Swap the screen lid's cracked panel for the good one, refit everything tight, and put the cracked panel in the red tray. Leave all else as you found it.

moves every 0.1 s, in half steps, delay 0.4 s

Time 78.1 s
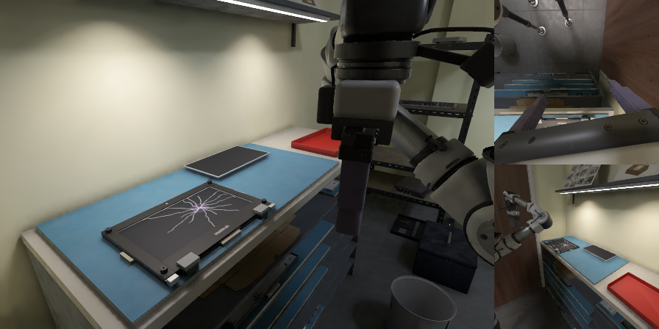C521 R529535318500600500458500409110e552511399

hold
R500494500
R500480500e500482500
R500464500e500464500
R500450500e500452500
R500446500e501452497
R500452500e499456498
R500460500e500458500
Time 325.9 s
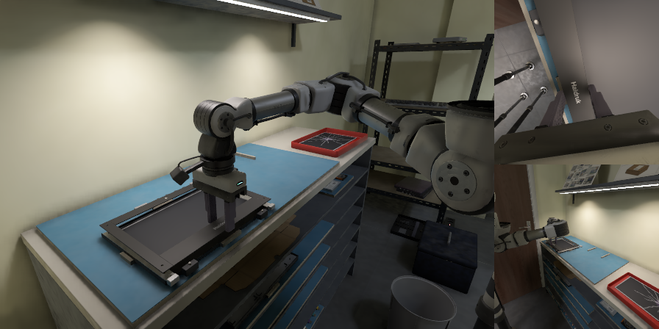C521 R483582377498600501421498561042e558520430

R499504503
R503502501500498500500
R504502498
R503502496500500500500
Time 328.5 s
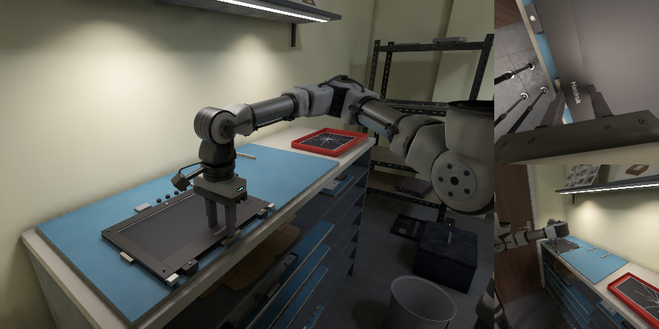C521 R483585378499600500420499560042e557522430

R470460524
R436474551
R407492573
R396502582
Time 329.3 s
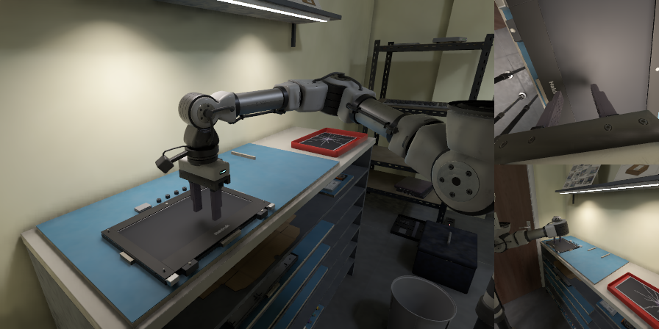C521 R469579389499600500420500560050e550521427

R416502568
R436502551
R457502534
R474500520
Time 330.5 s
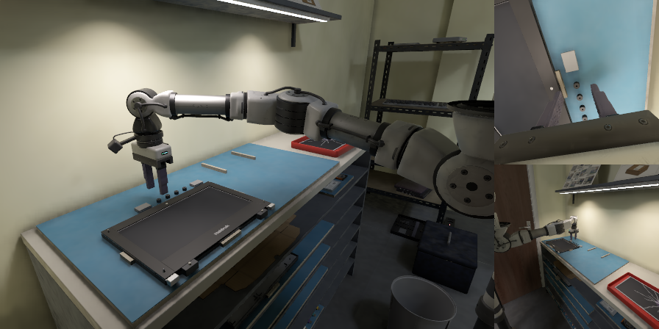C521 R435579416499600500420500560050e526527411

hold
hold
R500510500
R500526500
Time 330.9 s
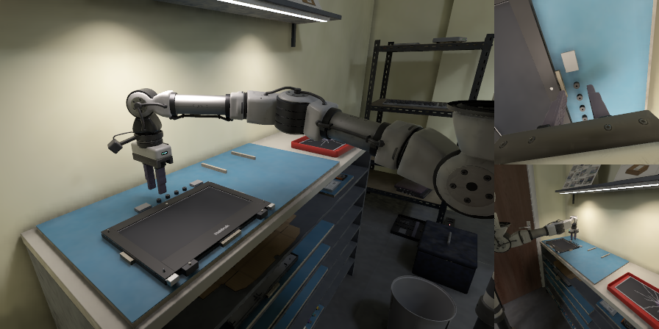C521 R435579416499600499420500560023e526527411

R500536500
R500534500
R500526500
R500518500
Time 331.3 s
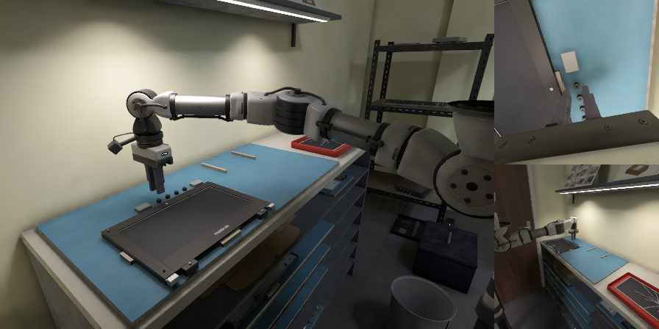C521 R435581416499600500420500560021e526528412

R500510500
R500504500
hold
hold
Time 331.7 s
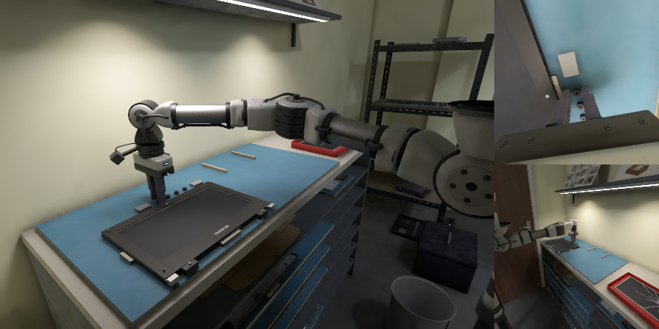C521 R435587416500600500420500560021e526531412

R500500500500500500479
hold
hold
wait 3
R499490498
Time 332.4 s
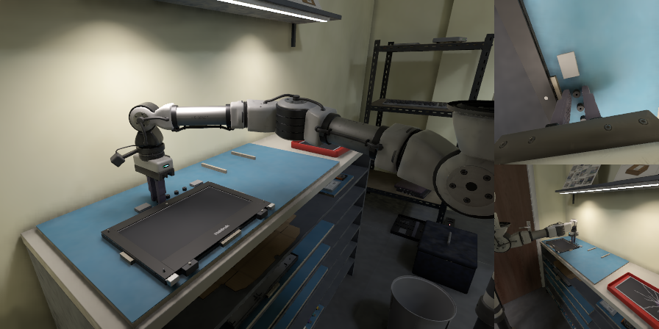C521 R435587416499600500420500560021e526531412

R499470498
R495458487500482500500
R488456468500454500500
R481468445502424499500
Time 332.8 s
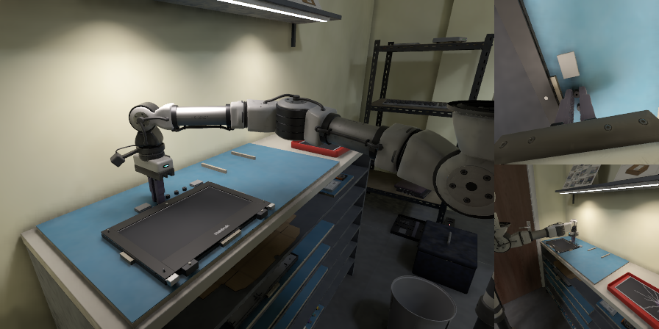C521 R435587416500600500420500560011e526531412

R475484430500404500500
R471496421500392500500
R471500421500388500500
R471500418500388500500
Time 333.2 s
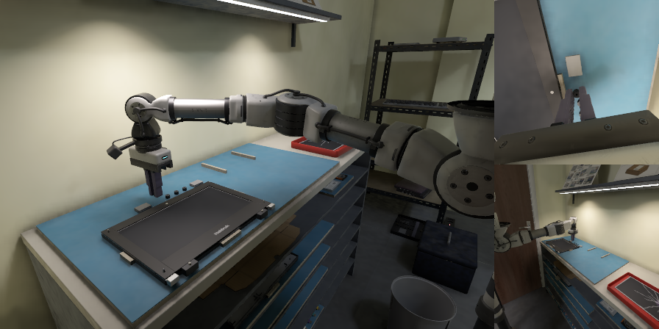C521 R433579410500600500406500535011e524527409

R472498420500388500500
R471498422500394500500
R475500430500404500500
R480500443500420500500
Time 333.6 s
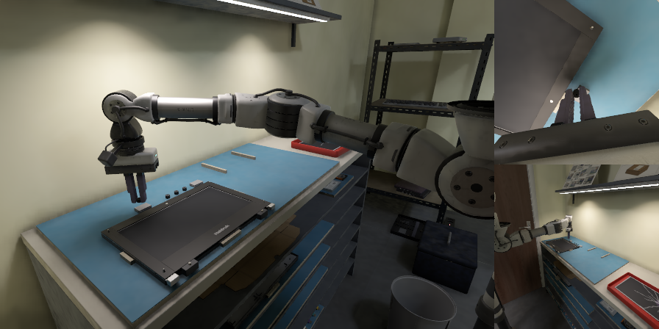C521 R428578396500600500405500470011e518528402

R485500458500440500500
R491498473500462500500
R494500485500478500500
R496500493498488501500
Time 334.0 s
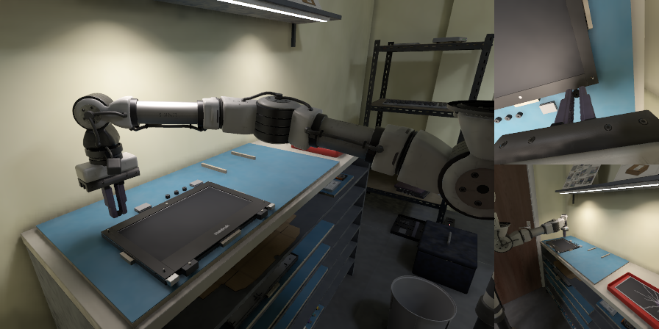C521 R423578381500600500448500415011e512528393

R498500496
hold
hold
R500508500502494499500
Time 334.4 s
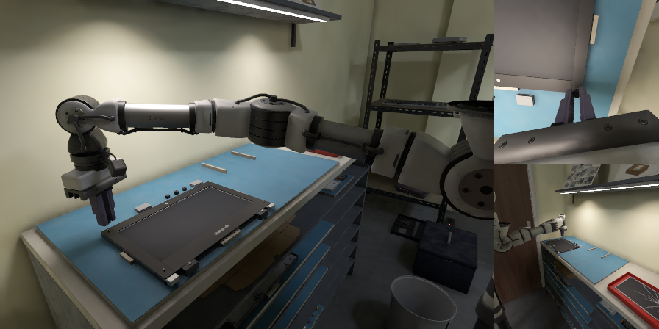C521 R421578376500600500471500404011e510529390

R500518500502490499500
R500520500500492500500
R501514502
R501510502
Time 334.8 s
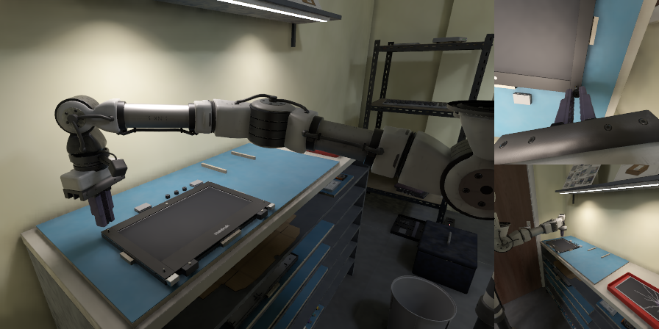C521 R421578375500600500473499404011e510529390

R500508500
R499510498
R499510498
R500508500
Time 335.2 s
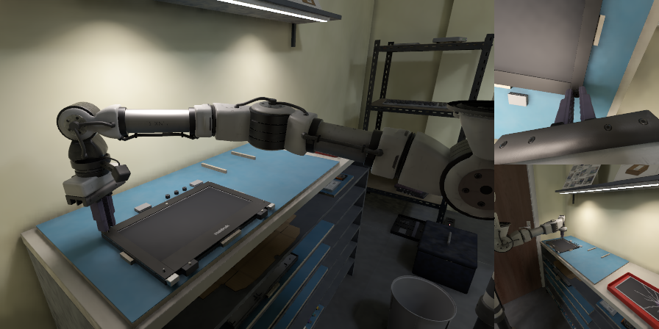C521 R421582375499600500477499403011e510530391

hold
hold
R500502500500550500500
R500502500500600500500
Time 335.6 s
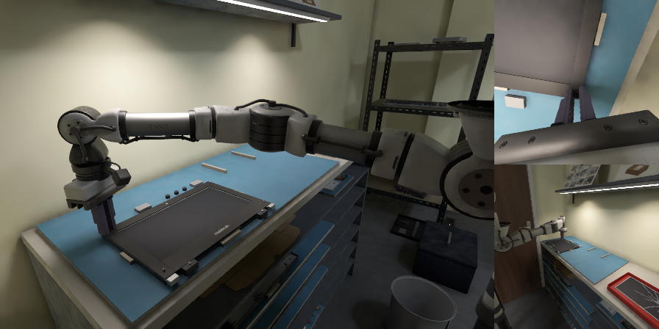C521 R421583375500600500477500403011e510531391

R500502500500626500500
R500502500500626500500
R500502500500628500500
R500502500500628500500
R500502500500628500500
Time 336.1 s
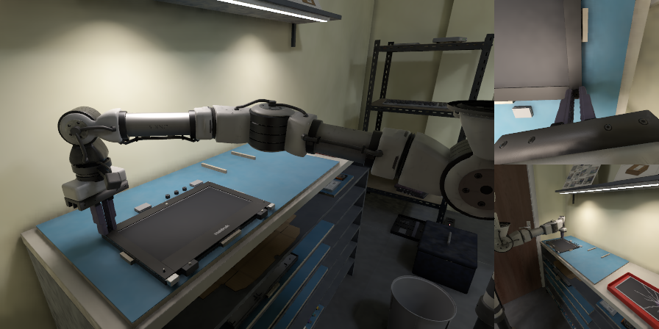C521 R421583375499600500438499422011e510531391

R500502500500628500500
R500502500500630500500
R500502500500630500500
R500502500500628500500
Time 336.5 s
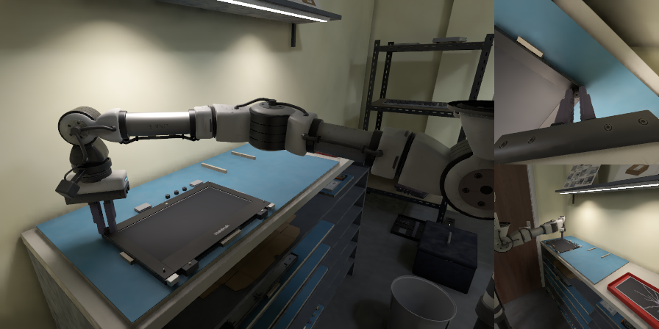C521 R421583375499600500400499499011e510530391

R500502500500628500500
R500502500500628500500
R500502500500628500500
R500502500500628500500
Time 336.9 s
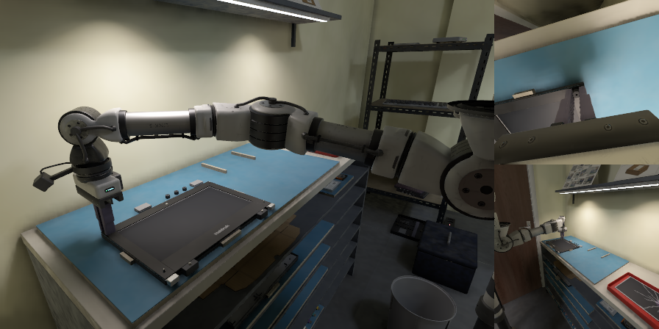C521 R421583375499600500446500584011e511529391

R500502500500630500500
R500502500500630500500
R500502500500628500500
R500502500500628500500
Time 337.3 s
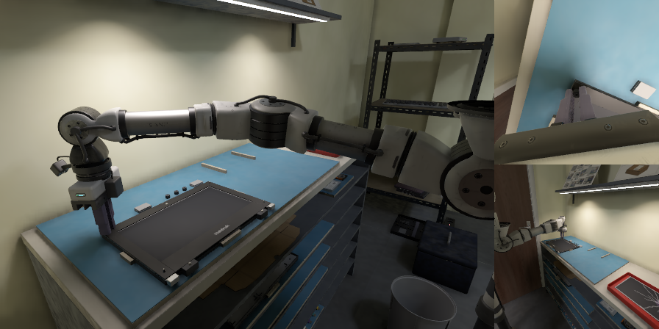C521 R421583375499600500521500598011e511529391

R500502500500628500500
R500502500500628500500
R500502500500628500500
R500502500500630500500
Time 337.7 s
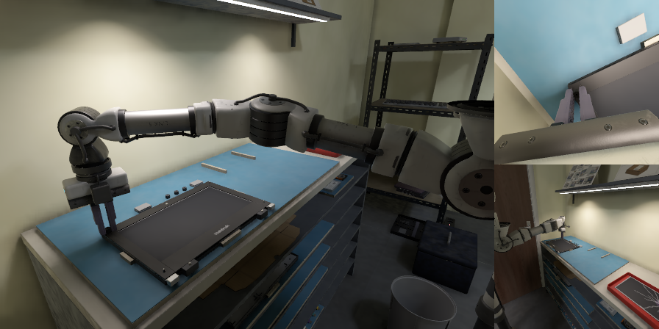C521 R421583375499600500594501534011e511527391

R500502500500622500500
R500502500500578500500
R500502500500532500500
hold
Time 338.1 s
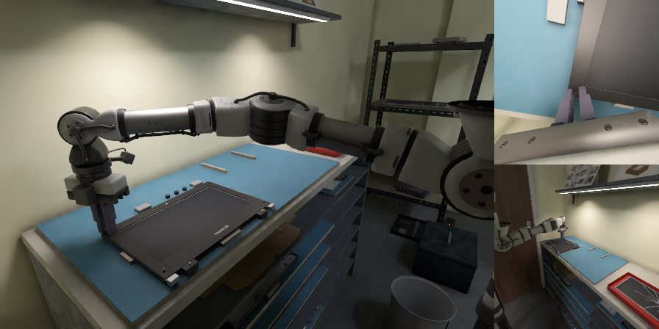C521 R421583375500600500585500448011e511526390

hold
R500502500500496500510
R500502500500494500500
R500502500500494500500
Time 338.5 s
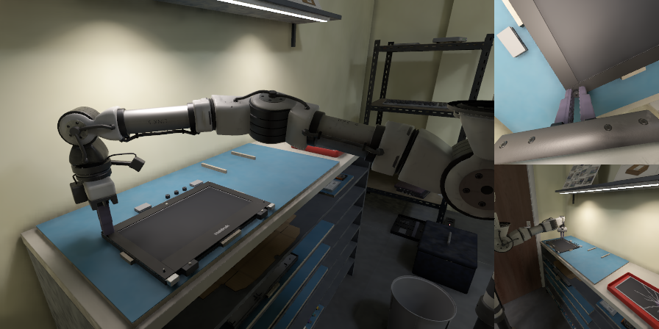C521 R421583375500600500562500421011e511526390

R500500500500486500500
R500498500500446500500
R500498500500402500500
R500500500500378500500
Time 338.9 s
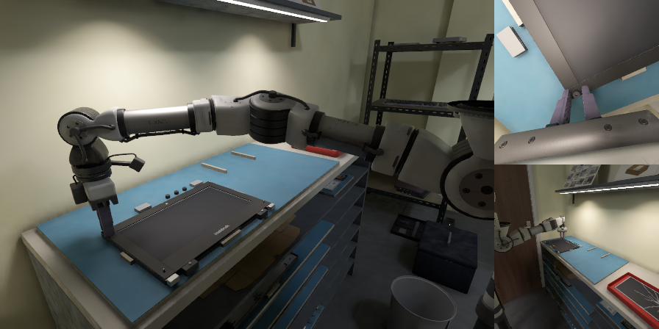C521 R421584375500600500564500423021e511526390

R501498502500374500500
R500498500500374500500
R500498500500372500500
R500500500500372500500
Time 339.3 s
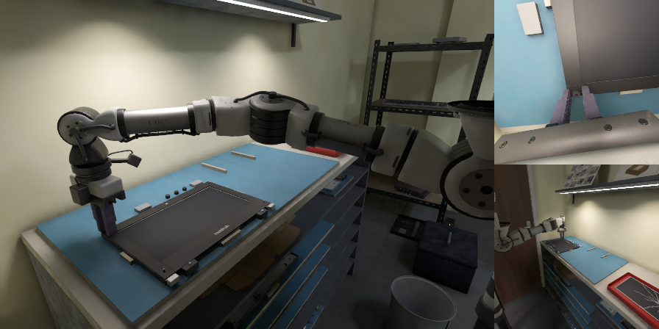C521 R421584375500600500598500479021e511527390

R500500500500372500500
R500500500500372500500
R500500500500372500500
R498500501500374500500
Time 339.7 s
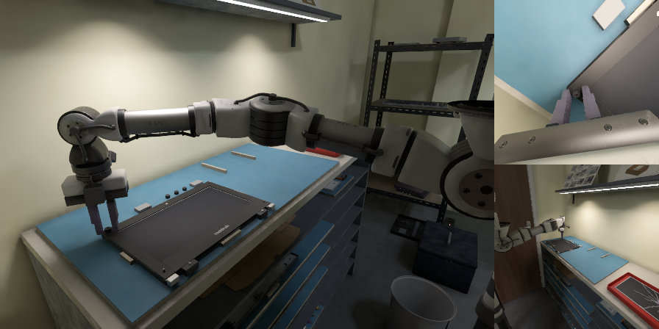C521 R421583375500600500578500563021e511528391

R500500500500374500500
R500500500500372500500
R500500500500372500500
R500500500500372500500
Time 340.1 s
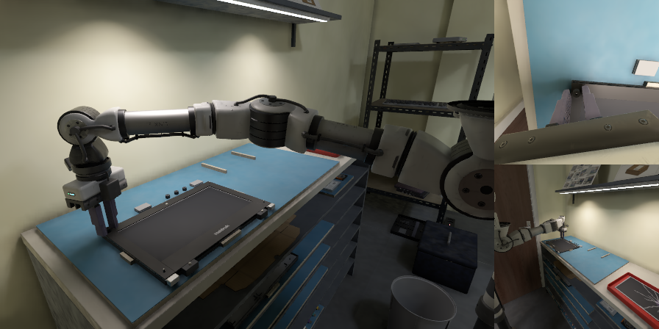C521 R421583375500600500511500599021e510529391

R500500500500372500500
R500500500500372500500
R500500500500372500500
R500500500500372500500
